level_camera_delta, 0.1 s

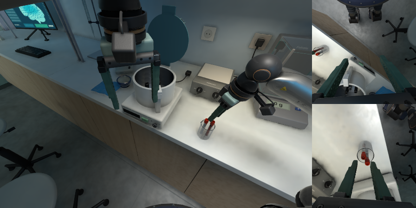R 226 379 317, -13 98 17, -84 -1 -55, 32. L -48 208 223, 0 100 0, -97 0 -26, 80. Camera 514, 0 70 71, 100 0 0

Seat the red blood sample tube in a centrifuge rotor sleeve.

R502521499 L500500500
